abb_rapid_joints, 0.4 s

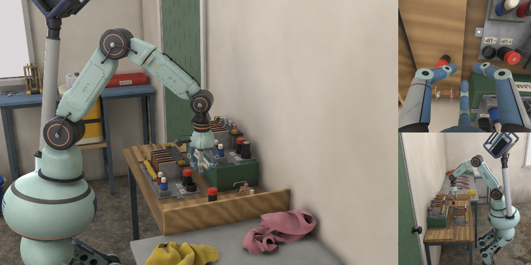R joints 26 19 102 6 50 -92, 415 -208 115, -1 0 -100, 45 89 0, 35, tips 0 -25 146, 23 13 147, -22 12 146. Torso joints 214. Base. Camera -87 -1645 782, 31 89 -33, 94 -33 -1
MoveAbsJ [26.0,19.4,102.0,5.5,50.1,-92.5], vmax, fine, tool0;
g_MoveTo 35.4;
Set_thumb [0.0,-25.5,146.3];
Set_index [22.5,12.9,146.7];
Set_middle [-22.5,12.5,146.5];
Set_torso [214.0];
Set_base [0.0,0.0,0.0];

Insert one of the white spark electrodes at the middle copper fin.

MoveAbsJ [27.1,37.1,71.5,4.8,62.6,-95.0], vmax, fine, tool0;
g_MoveTo 35.5;
Set_thumb [0.0,-25.6,146.3];
Set_index [22.6,13.0,146.7];
Set_middle [-22.7,12.4,146.5];
